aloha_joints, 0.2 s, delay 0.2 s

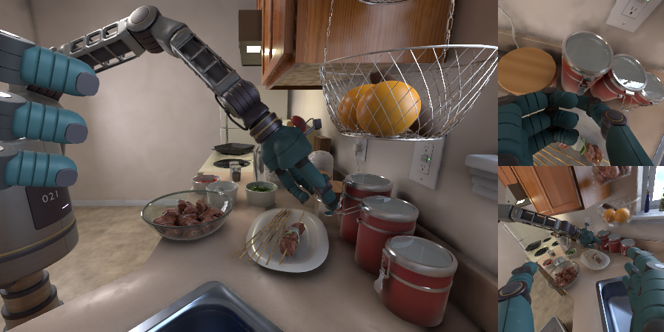R joints 65 21 11 107 58 77 -32, 577 -468 380, 63 74 -25, 67 -67 -31, 202, tips 0 -119 232, 37 116 235, 0 116 235, -37 116 235. L joints -12 70 13 68 91 -28 3, 1012 -145 113, 65 -12 -75, 9 -97 23, 0, tips 0 0 232, 37 -18 174, 0 -18 173, -37 -18 174. Torso joints 223. Camera 798 -712 355, 1 97 -25, 100 -1 0
[-0.206, 1.225, 0.219, 1.192, 1.580, -0.481, 0.057, 0.00, 0.000, 0.000, 0.232, 0.037, -0.018, 0.174, 0.000, -0.018, 0.173, -0.037, -0.018, 0.174, 1.142, 0.360, 0.197, 1.870, 1.013, 1.346, -0.565, 1.00, 0.000, -0.119, 0.232, 0.037, 0.116, 0.235, 0.000, 0.116, 0.235, -0.037, 0.116, 0.235, 0.223]

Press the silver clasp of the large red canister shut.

[-0.186, 1.272, 0.250, 1.097, 1.631, -0.489, -0.045, 0.00, 0.000, 0.000, 0.232, 0.037, -0.018, 0.173, 0.000, -0.018, 0.173, -0.037, -0.018, 0.173, 1.141, 0.363, 0.197, 1.867, 1.012, 1.347, -0.564, 1.00, 0.000, -0.119, 0.232, 0.037, 0.116, 0.235, 0.000, 0.116, 0.235, -0.037, 0.116, 0.235, 0.223]
